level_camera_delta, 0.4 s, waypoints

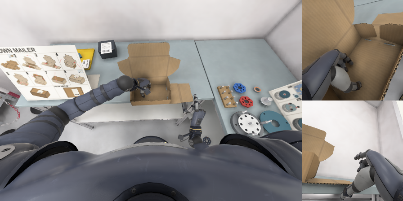R 225 561 262, -21 19 96, 31 -92 25, 72, tips 15 -12 123, 15 106 123, 6 44 74, -10 40 66, -21 39 60. L -29 581 346, 12 99 -7, -49 0 -87, 35, tips 15 -12 125, 15 -81 125, 6 -43 74, -10 -40 66, -21 -39 59. Base. Head -2 64. Camera 1448, 0 90 44, 100 0 0

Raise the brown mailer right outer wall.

R499499530499499500501t500500500m500500500r500500499l500500500 L499516501501499499484t503490499i499500500m500500499r500500501l500499500 B500500500
